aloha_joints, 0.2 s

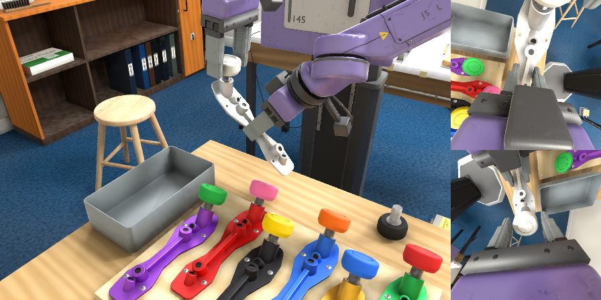R joints 159 -12 26 93 18 -78 149, 470 -48 241, -1 -10 -99, 99 -12 0, 60. L joints 121 35 47 106 -15 -41 -57, 473 17 133, -5 -67 -74, -100 7 0, 30. Torso joints 706. Camera 1038 318 493, -70 -47 -54, -54 84 -3
[2.116, 0.604, 0.829, 1.855, -0.255, -0.709, -1.004, 0.32, 2.773, -0.207, 0.455, 1.620, 0.309, -1.367, 2.605, 0.64, 0.706]

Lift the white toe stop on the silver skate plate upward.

[2.115, 0.606, 0.831, 1.855, -0.254, -0.709, -1.006, 0.00, 2.772, -0.208, 0.452, 1.619, 0.315, -1.371, 2.616, 0.64, 0.706]
